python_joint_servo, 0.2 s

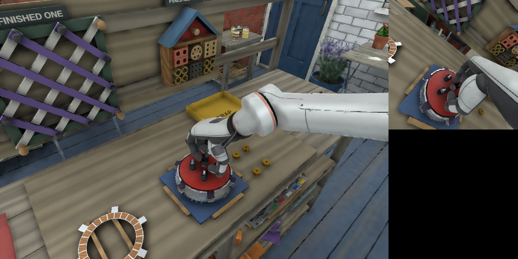R joints -4 -7 121 -12 34 -3, 579 50 93, -1 0 -100, 100 1 -1, 18, tips 24 38 155, 24 94 157, 9 62 105, -14 57 94, -30 55 85. Torso joints 403. Base. Camera 238 390 614, 59 -51 -63, -63 -77 3
arm.servo_j([-0.067, -0.118, 2.115, -0.213, 0.585, -0.045])
arm.gripper.move(0.018)
arm.move_thumb(0.024, 0.038, 0.155)
arm.move_index(0.024, 0.094, 0.157)
arm.move_middle(0.009, 0.062, 0.105)
arm.move_ring(-0.014, 0.057, 0.094)
arm.move_little(-0.030, 0.055, 0.085)
torso.move(0.403)
base.move(0.000, 0.000, 0.000)

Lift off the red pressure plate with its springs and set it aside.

arm.servo_j([-0.068, -0.115, 2.125, -0.213, 0.569, -0.034])
arm.move_thumb(0.024, 0.039, 0.155)
arm.move_index(0.024, 0.095, 0.157)
arm.move_little(-0.030, 0.055, 0.084)
